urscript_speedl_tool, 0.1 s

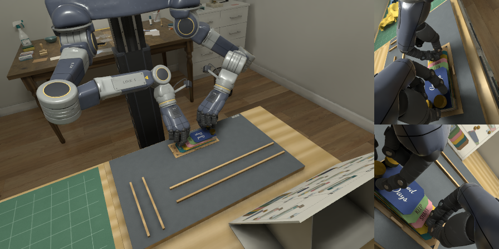R -58 526 578, -9 99 -5, 56 1 -83, 0, tips 14 41 124, 23 48 124, 6 49 125, -10 43 58, -21 41 52. L 44 505 638, 0 100 -1, 74 0 67, 6, tips 1 -32 124, 28 -61 126, 7 -45 69, -10 -41 62, -21 -41 55. Base. Camera 571, -4 61 79, 100 6 0

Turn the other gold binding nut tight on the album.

speedl(in_tool([0.000, 0.000, 0.000, 0.00, 0.00, 0.00]), a=5) # right
rq_move(255) # right
set_thumb([0.000, 0.000, 0.000]) # right
set_index([0.000, 0.000, 0.000]) # right
set_middle([0.000, 0.000, 0.000]) # right
set_ring([0.000, 0.000, 0.000]) # right
set_little([0.000, 0.000, 0.000]) # right
speedl(in_tool([0.000, 0.000, 0.000, 0.00, 0.00, 0.00]), a=5) # left
rq_move(216) # left
set_thumb([0.038, 0.005, -0.004]) # left
set_index([-0.046, -0.010, 0.000]) # left
set_middle([0.000, 0.000, 0.000]) # left
set_ring([0.000, 0.000, 0.000]) # left
set_little([0.000, 0.000, 0.000]) # left
set_base([0.000, 0.000, 0.00])
